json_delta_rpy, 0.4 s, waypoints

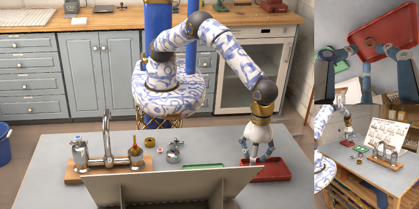R 582 267 900, 1 1 -100, 84 55 2, 39, tips 0 -27 146, 24 14 146, -24 14 146. Base. Camera 1412 -102 1616, -86 5 -51, 6 100 -1

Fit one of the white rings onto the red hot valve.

{"arm": {"position": {"x": 6.1, "y": -84.1, "z": 12.5}, "rotation": {"roll": -0.3, "pitch": 0.0, "yaw": 16.2}, "thumb": {"thumb_x": 0.0, "thumb_y": 0.2, "thumb_z": -0.1}, "index": {"index_x": -0.1, "index_y": -0.1, "index_z": 0.0}, "middle": {"middle_x": -0.4, "middle_y": 0.3, "middle_z": 0.0}}, "base": {"forward": -0.1, "left": 0.0, "turn_left": 0.0}}
